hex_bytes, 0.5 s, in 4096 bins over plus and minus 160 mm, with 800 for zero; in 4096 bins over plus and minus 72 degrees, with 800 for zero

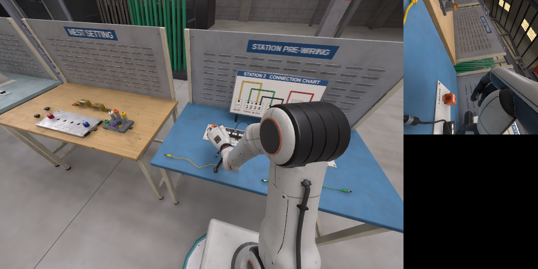R 113 659 616, 31 61 73, -68 -39 62, 15, tips 24 41 155, 24 92 156, 9 62 105, -14 57 94, -31 55 84. Base. Camera 779, 0 72 69, 100 0 0

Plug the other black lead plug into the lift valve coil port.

8F671388C6F8B7693AE41800800800800800800800800800800800800800800800800800800
